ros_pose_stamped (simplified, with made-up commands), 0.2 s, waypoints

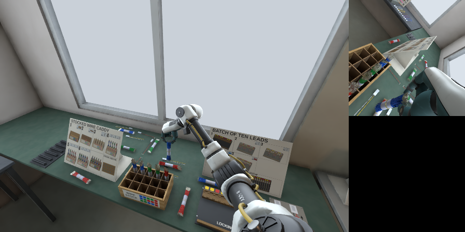R 545 -434 1037, 11 -4 -99, 74 67 6, 9, tips 15 30 124, 15 65 125, 6 44 64, -10 42 57, -22 41 52. Base. Head -40 32. Camera 61 -64 1573, 65 -55 -53, -64 -76 0
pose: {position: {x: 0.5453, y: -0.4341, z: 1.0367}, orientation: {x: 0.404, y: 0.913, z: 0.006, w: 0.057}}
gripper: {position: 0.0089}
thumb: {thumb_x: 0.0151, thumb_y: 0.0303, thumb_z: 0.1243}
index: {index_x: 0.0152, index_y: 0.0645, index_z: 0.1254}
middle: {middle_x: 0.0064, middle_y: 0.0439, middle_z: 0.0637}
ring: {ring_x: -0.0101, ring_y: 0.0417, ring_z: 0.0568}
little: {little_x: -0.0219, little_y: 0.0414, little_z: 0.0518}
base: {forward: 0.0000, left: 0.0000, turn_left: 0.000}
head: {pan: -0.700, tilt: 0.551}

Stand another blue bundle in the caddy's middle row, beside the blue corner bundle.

pose: {position: {x: 0.5679, y: -0.3938, z: 1.0658}, orientation: {x: 0.380, y: 0.922, z: 0.010, w: 0.079}}
gripper: {position: 0.0000}
thumb: {thumb_x: 0.0169, thumb_y: 0.0485, thumb_z: 0.1185}
index: {index_x: 0.0179, index_y: 0.0474, index_z: 0.1196}
middle: {middle_x: 0.0064, middle_y: 0.0446, middle_z: 0.0625}
ring: {ring_x: -0.0101, ring_y: 0.0425, ring_z: 0.0556}
little: {little_x: -0.0214, little_y: 0.0413, little_z: 0.0505}
base: {forward: -0.0001, left: 0.0002, turn_left: 0.000}
head: {pan: -0.698, tilt: 0.551}
